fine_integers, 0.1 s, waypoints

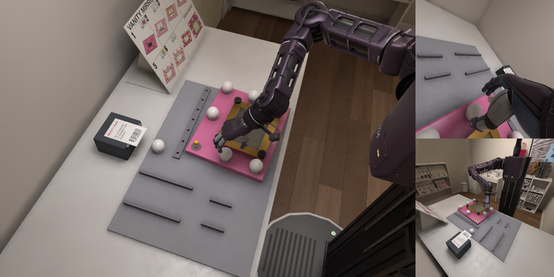R 448 -33 123, 0 -1 -100, 90 44 0, 55, tips 13 6 104, 20 73 105, 6 73 105, -8 33 54, -17 32 48. Base. Camera 374 517 943, 15 -55 -82, -95 -32 4
44840,-3256,12258,16531,26654,-128,5468,1285,569,10430,1972,7287,10542,571,7308,10528,-800,3347,5420,-1741,3188,4831,0,0,0

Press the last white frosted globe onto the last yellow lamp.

59030,-2318,16429,18717,25149,-37,5447,1290,596,10433,1974,7229,10539,565,7385,10528,-806,3354,5445,-1758,3287,4997,3,-5,-7
